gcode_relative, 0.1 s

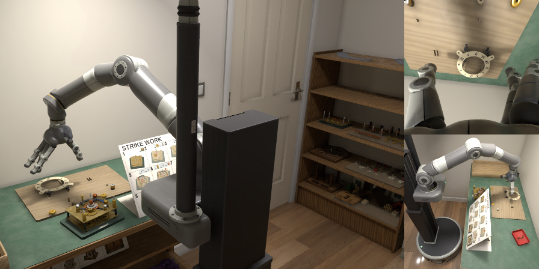R 763 197 153, 13 1 -99, -8 100 0, 152, tips 0 -93 176, 30 123 159, 0 91 178, -30 122 159. Base. Camera -746 699 842, 71 -61 -35, -65 -76 3

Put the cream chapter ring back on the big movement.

G91 G1 X19.0 Y5.3 Z-12.4 A0.3 B-0.5 C-1.2 S152.1
